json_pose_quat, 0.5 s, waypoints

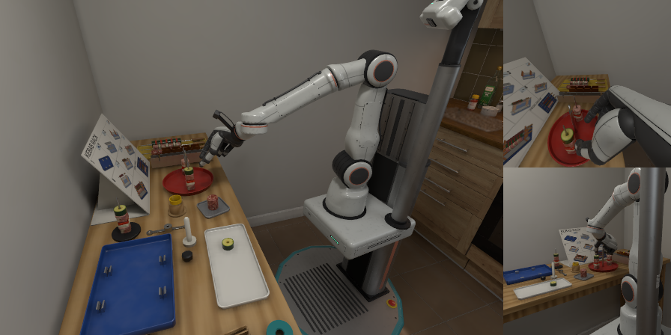R 552 -285 991, 61 -16 -77, -26 -97 0, 25, tips 21 34 177, 22 99 178, 9 62 105, -14 57 94, -30 55 84. Base. Camera 768 667 1481, -36 -80 -48, -91 40 0
{"arm": {"position": [0.552, -0.285, 0.991], "rotation": [0.045, 0.933, -0.121, 0.335], "gripper": 0.025, "thumb": [0.021, 0.034, 0.177], "index": [0.022, 0.099, 0.178], "middle": [0.009, 0.062, 0.105], "ring": [-0.014, 0.057, 0.094], "little": [-0.030, 0.055, 0.084]}, "base": [0.000, 0.000, 0.000]}

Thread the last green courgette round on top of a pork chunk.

{"arm": {"position": [0.550, -0.097, 0.958], "rotation": [0.106, 0.895, -0.272, 0.337], "thumb": [0.022, 0.033, 0.177]}}
